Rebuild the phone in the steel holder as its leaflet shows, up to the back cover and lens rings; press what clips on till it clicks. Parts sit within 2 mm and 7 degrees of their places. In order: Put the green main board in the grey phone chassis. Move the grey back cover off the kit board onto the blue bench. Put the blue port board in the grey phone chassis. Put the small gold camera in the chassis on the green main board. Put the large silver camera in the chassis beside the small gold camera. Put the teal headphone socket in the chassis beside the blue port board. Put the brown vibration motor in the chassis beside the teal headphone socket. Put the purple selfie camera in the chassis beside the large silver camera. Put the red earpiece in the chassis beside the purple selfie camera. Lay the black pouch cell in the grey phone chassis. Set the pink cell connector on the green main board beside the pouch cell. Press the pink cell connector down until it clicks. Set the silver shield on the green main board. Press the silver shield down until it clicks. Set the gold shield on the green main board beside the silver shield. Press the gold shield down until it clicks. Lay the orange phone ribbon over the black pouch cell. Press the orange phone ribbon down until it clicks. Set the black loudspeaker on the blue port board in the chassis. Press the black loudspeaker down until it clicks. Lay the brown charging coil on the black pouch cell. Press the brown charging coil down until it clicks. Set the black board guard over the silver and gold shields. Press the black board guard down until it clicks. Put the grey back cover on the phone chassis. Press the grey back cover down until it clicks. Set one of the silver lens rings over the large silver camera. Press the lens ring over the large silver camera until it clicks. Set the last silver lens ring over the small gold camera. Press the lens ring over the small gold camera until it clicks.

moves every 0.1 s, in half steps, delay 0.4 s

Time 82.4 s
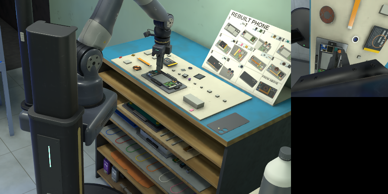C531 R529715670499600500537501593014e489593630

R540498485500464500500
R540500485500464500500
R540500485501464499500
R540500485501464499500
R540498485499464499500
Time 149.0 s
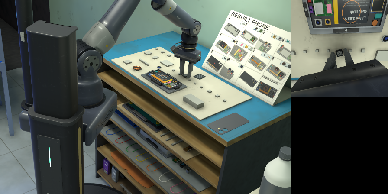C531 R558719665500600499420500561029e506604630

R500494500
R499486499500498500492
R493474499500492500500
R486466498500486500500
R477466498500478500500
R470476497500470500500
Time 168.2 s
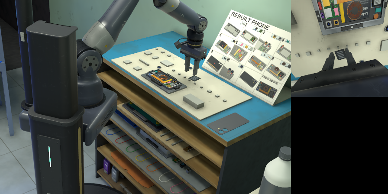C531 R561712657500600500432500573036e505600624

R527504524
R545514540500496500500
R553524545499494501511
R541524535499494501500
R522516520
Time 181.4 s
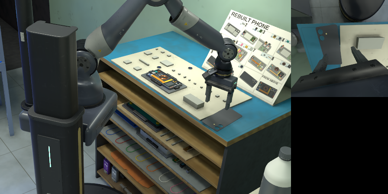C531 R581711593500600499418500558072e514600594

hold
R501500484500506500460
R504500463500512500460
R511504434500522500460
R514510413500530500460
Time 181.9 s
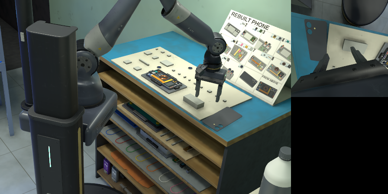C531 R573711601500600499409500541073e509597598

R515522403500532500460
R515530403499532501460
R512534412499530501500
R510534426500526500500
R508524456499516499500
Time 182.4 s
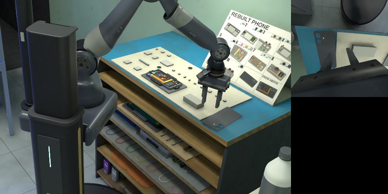C531 R576712588499600500416500555041e511598592

R502514483499506499500
R500504497
R499502499
hold
hold
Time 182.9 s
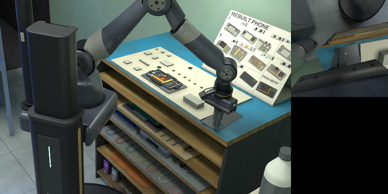C531 R579720567498600500432499573000e518606581

hold
R499504501
R499508501
R499508501
R499504501
hold
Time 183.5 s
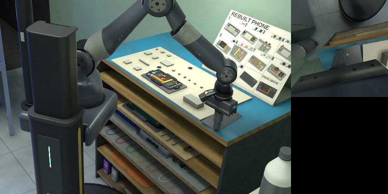C531 R579721567499600499432500574000e518606580

hold
R499502501
R500502500
R503502500500496500500
R507502498500492500500
R515504495500488500500
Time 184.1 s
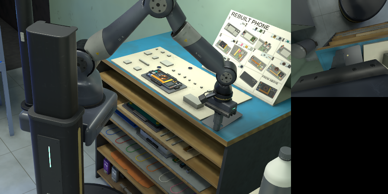C531 R579723567499600499432500574000e519607580

R522504493500482500500
R528504493501478499500
R532502494500474497500
R534502495499472499500
R534502498500472500500
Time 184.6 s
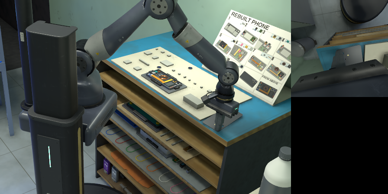C531 R581723566498600500427499569000e520608580

R534502501500472497500
R531502501500472497500
R527500503500476500500
R521498503500480500500
R516498503499484499500
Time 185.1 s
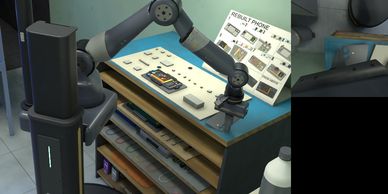C531 R589723565498600500413499549000e524613579

R510498501500490500500
R504498501
hold
R499492501
R497486503500500497540
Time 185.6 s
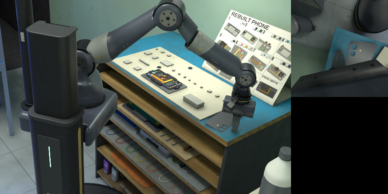C531 R596723565499600499405499531000e527617580

R497482519500500497540
R495480539500500500540
R492478568499500501540
R490478588500500500540
R491486578500500500540
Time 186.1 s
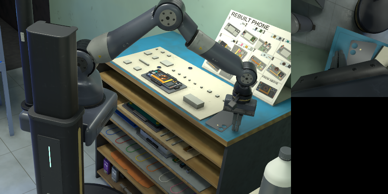C531 R596722566500600500405500530007e527617580

R493494553500500500540
R496498526500500500539
hold
hold
hold
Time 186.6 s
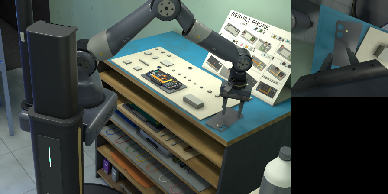C531 R595717584499600499405499530052e525612589

hold
hold
R491500495500504500500
R484500488500512500500
R473500476500522500500
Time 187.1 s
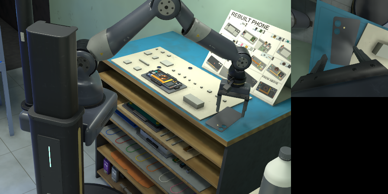C531 R594717586499600499405499530086e524612590

R464502468500528500500
R458506463500532500500
R458508463500534500500
R460510464500532500500
R464508471500528500500
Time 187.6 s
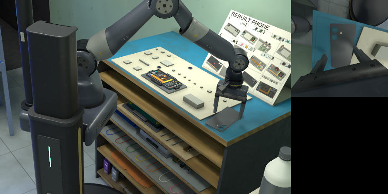C531 R590717582499600499409499541086e523610589

R475506480500520500500
R487504491500510500500
R496502496
hold
R499506501
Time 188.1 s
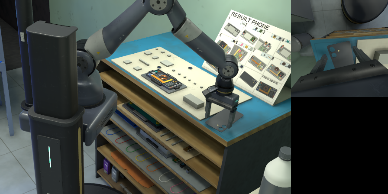C531 R580720573499600500424499565086e518606584

R499512501
R499512501
R500508500
R501504499
R503502497
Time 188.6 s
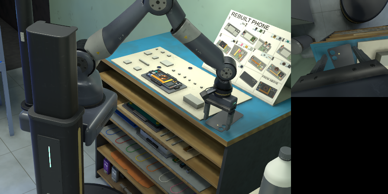C531 R580721572499600500426499567086e518606583

R507500495500496500500
R510498495500490500500
R515498495500484500500
R518498495500480500500
R521500495500478500500
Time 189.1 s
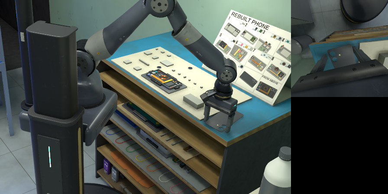C531 R580723572499600500426499567086e519607583

R522500496500476500500
R524498497500476500500
R523498499501478499500
R520498499501478499500
R517500499500482500500
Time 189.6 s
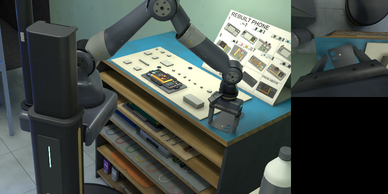C531 R585723570499600500415499553086e522610582

R514500499499486499500
R507498501499490499500
R500498503500496500500
R496496502
R494488500
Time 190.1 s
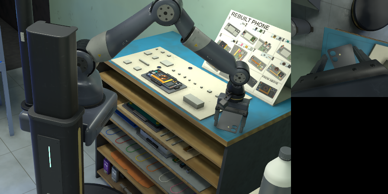C531 R591723569499600500407499536086e525614581

R497480503
R502478515
R507482531
R511486553
R516488569
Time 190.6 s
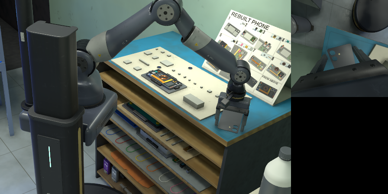C531 R591722569499600500405499533086e525613582

R515492562
R509496541
R504498520
hold
hold
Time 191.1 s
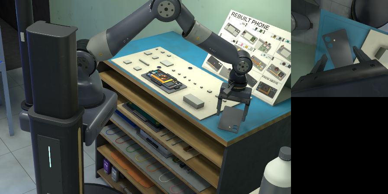C531 R595718582499600500405499533086e525612587

hold
R498508496504500501500
R500516494507502504500
R500520494506502505500
R498520496504500504500
R497514497
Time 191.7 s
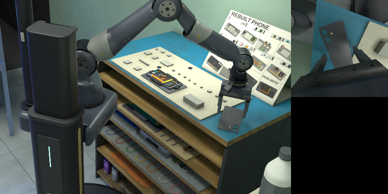C531 R596718585499600500405499533086e525613590

R499506499
hold
hold
hold
R499500501500500500489
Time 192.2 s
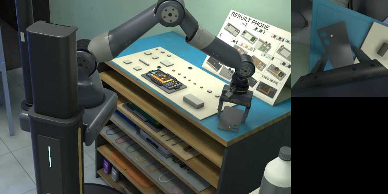C531 R596722584496600505406494533086e528617588

hold
hold
R497500500
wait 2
R497494500
R494486503500500500495
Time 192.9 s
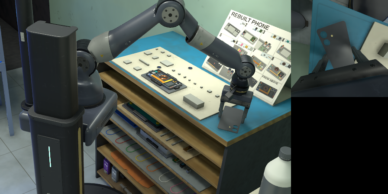C531 R596723584496600504406495533077e528617588

R484470515501494499500
R471458533500488497500
R454454551499480499500
R440458564499472499500
R430468572500468497500
R429482573500470497500
R430492574500470500500
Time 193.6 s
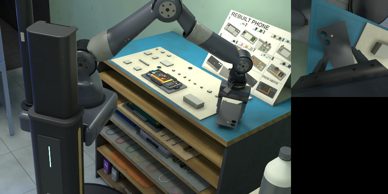C531 R594719586496600505405495530077e524612590

R430496574500468500500
R432498573500468500500
R432498573500470497500
R432498573500470497500
R432500573500470500500
